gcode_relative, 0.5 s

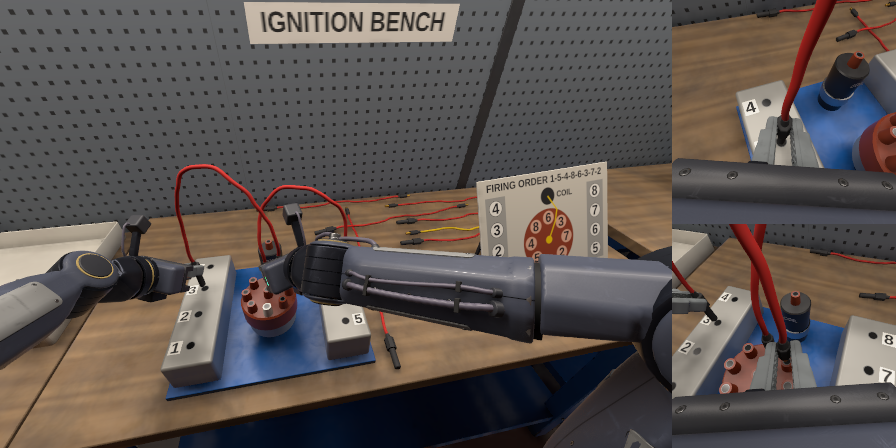R 450 115 1042, 65 46 -60, 58 -82 0, 14. L 467 308 1006, 74 -18 -65, -24 -97 0, 14. Base. Camera 59 2 1433, 80 1 -60, 1 -100 0

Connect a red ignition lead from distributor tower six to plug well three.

T1 G91 G1 X0.7 Y0.3 Z-2.5 A0.0 B-0.2 C0.0 S1.1
T2 G91 G1 X-0.5 Y-0.2 Z-1.2 A0.0 B0.0 C0.0 S0.2
